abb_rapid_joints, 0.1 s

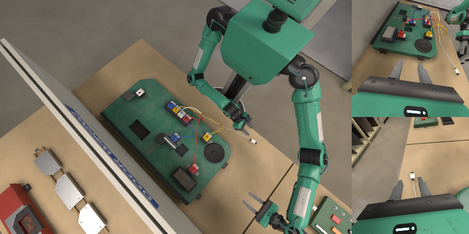R joints 22 -1 -69 107 -136 65 -26, 276 281 120, -18 78 -59, 98 22 0, 42. L joints 40 51 -18 61 -73 103 91, 610 483 209, 1 -83 -56, -100 -2 1, 42. Torso joints 718. Base. Camera 791 152 1145, -23 -24 -94, -71 71 0
T_ROB_R: MoveAbsJ [22.2,-1.2,-69.5,106.5,-135.5,64.7,-25.7], vmax, fine, tool0;
T_ROB_R: g_MoveTo 41.7;
T_ROB_L: MoveAbsJ [39.6,51.4,-18.3,61.2,-72.6,103.4,90.8], vmax, fine, tool0;
T_ROB_L: g_MoveTo 41.7;
Set_torso [718.3];
Set_base [0.0,0.0,0.0];

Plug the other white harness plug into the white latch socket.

T_ROB_R: MoveAbsJ [22.1,-0.7,-69.3,107.1,-135.3,64.7,-25.8], vmax, fine, tool0;
T_ROB_L: MoveAbsJ [39.5,51.4,-18.3,62.0,-72.6,103.2,91.4], vmax, fine, tool0;
Set_base [0.2,24.3,0.0];
